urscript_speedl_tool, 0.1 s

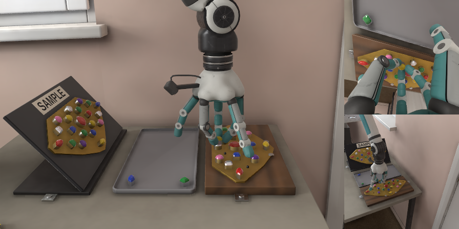R 84 296 729, -1 100 0, 68 1 73, 13, tips 0 -14 146, 89 -29 145, 9 12 146, -9 12 146, -95 -31 143. Base. Camera 1100, -2 31 95, 100 5 0

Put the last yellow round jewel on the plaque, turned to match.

speedl(in_tool([-0.031, 0.028, 0.003, 0.01, -0.01, -0.15]), a=5)
rq_move(255)
set_thumb([0.000, 0.000, 0.000])
set_index([0.000, 0.000, 0.000])
set_middle([0.000, 0.000, 0.000])
set_ring([0.000, 0.000, 0.000])
set_little([0.000, 0.000, 0.000])
set_base([0.000, 0.000, 0.00])
